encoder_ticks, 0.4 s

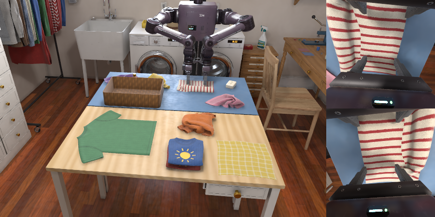R joints 88 20 -104 96 -74 -4 75, 449 -42 32, 2 1 -100, 100 1 2, 83. L joints 96 24 -115 101 -67 0 76, 451 79 31, 3 0 -100, -100 0 -3, 80. Torso joints 703. Base. Camera 2268 -43 870, -85 -8 -51, -10 99 0
3054,2276,860,3136,1205,2002,2900,83,3144,2317,743,3192,1290,2048,2912,80,703,0,0,2048

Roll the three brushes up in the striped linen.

3084,2288,812,3194,1232,2012,2943,77,3138,2322,740,3228,1283,2038,2941,74,705,0,0,2048
